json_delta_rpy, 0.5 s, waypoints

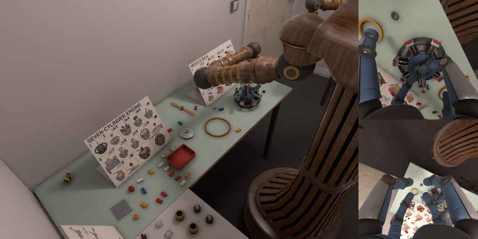R 435 -301 1116, 0 0 -100, 10 100 0, 43, tips 0 -32 179, 32 0 179, 0 31 179, -32 0 179. L 545 -20 903, -1 2 -100, -94 -33 0, 10, tips 0 14 163, 128 0 171, -1 -15 163, -129 0 170. Base. Camera -408 981 1965, 64 -32 -70, -52 -85 -9

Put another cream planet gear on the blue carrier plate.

{"right": {"position": {"x": -0.3, "y": 0.0, "z": 0.1}, "rotation": {"roll": -0.1, "pitch": 0.0, "yaw": 0.0}, "thumb": {"thumb_x": 0.0, "thumb_y": -0.7, "thumb_z": 0.3}, "index": {"index_x": 0.3, "index_y": 0.0, "index_z": 0.1}, "middle": {"middle_x": 0.0, "middle_y": 0.4, "middle_z": 0.1}, "ring": {"ring_x": -0.3, "ring_y": 0.0, "ring_z": 0.1}}, "left": {"position": {"x": -1.0, "y": -0.3, "z": -10.5}, "rotation": {"roll": -0.2, "pitch": 0.0, "yaw": 0.1}, "grip": 0.00, "thumb": {"thumb_x": 0.0, "thumb_y": -3.1, "thumb_z": -2.4}, "index": {"index_x": -1.9, "index_y": 0.0, "index_z": 1.4}, "middle": {"middle_x": 0.0, "middle_y": 5.7, "middle_z": -4.2}, "ring": {"ring_x": 3.6, "ring_y": -0.2, "ring_z": 2.1}}, "base": {"forward": 0.1, "left": 0.0, "turn_left": 0.0}}
